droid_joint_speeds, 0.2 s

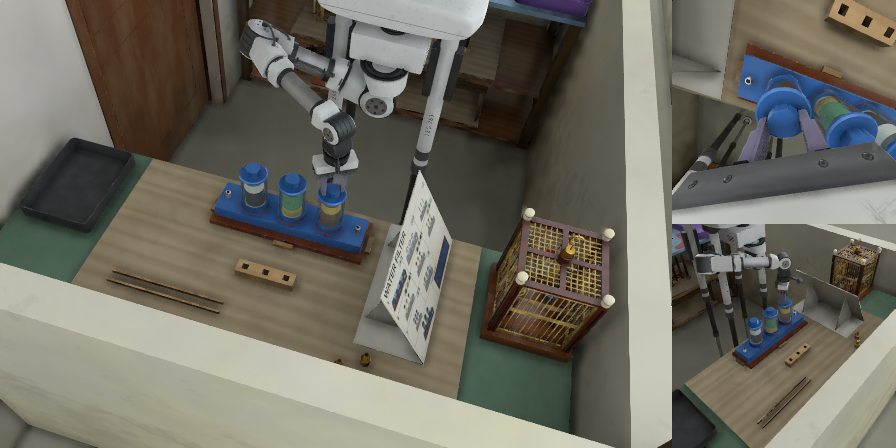R joints 87 108 -75 144 -68 84 25, 511 -49 227, 1 0 -100, 54 -84 1, 41. Torso joints 673. Base. Camera 1520 170 1446, -59 -12 -80, -28 96 7

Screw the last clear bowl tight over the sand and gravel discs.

[0.02, -0.01, -0.01, 0.02, -0.01, -0.03, 1.98, 0.67, 0.006, 0.000, 0.000, 0.00]
